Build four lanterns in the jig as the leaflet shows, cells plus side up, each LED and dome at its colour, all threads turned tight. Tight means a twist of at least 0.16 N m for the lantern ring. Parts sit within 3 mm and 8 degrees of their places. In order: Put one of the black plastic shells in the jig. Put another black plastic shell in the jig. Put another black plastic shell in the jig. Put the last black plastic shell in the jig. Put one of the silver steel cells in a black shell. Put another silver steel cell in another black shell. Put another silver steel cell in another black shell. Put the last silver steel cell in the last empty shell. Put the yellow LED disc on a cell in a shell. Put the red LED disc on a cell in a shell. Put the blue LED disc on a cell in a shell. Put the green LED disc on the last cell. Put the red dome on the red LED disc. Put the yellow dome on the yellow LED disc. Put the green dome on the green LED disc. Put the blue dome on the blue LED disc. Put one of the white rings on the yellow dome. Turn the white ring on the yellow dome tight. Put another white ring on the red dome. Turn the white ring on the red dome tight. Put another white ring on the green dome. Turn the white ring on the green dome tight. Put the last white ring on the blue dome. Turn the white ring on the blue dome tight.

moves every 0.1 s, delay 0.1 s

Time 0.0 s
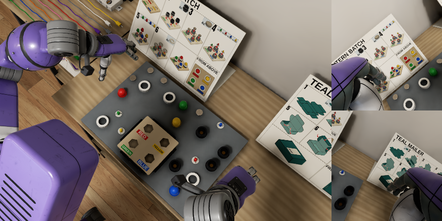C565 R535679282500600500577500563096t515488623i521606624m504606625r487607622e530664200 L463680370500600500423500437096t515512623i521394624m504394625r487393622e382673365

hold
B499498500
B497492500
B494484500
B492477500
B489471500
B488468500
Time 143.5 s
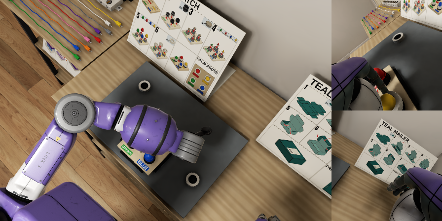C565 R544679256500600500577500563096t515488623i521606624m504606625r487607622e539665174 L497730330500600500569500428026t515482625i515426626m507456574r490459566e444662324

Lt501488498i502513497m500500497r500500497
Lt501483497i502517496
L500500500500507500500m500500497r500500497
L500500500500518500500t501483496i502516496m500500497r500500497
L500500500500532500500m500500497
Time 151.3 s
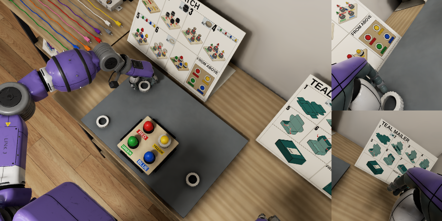C565 R544679256500600500577500563096t515488623i521606624m504606625r487607622e539665174 L478736386500600500404500474031t515486625i515424625m506457574r490460566e395679339

Lt500496500i500505500
Lt500495500i500505500
Lt500498500i500502500
Lt500494499i501506499m500500499r500500499
Lt501489498i502510498m500500497r500500497
L500498500500498500500t501488498i502511498
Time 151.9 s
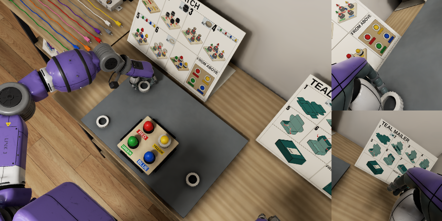C565 R544679256500600500577500563096t515488623i521606624m504606625r487607622e539665174 L478736386500600500404500474025t515482625i515428625m507457573r490460565e395679339

L500489498500487500500t501487498i501512498m500500497r500500497
L501480493500476500500t501488498m500500497r500500497
L502476484500470500500m500500497
L503476476500468500500m500500497r500500497e491489497
L504478469500465500500e496498499
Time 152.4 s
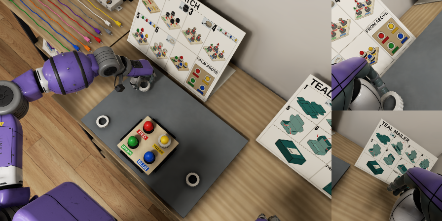C565 R544679256500600500577500563096t515488623i521606624m504606625r487607622e539665174 L479728381499600500418499443024t515481624i515428626m507457568r490460560e390673338

L505481463500461500500m500500497r500499497e507498501
L506484456500457500500e520489501
L507486452500456500500m500500497e533481500
L506491452500457501500m500499498r500499499e543481499
L506495452500456501500e552480496
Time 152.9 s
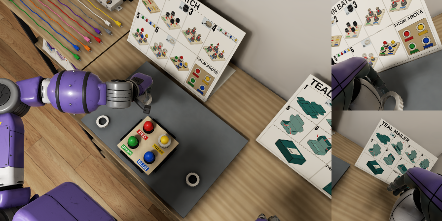C565 R544680256500600500577500563096t515488623i521606624m504606625r487607622e539665174 L481720360501600500476500403024t515481624i515428626m507457564r490459557e401668338

L505500457499458501500e552482493
L503505467499460501500e548490492
L502506480499469502500e536496493
L501505490499483502500
L500502497
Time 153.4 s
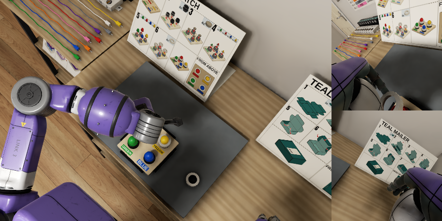C565 R544680256500600500577500563096t515488623i521606624m504606625r487607622e539665174 L483720344501600501540501408025t515481624i515428626m507456563r490458556e420663335

hold
hold
L500501500
L500502500
L500504500
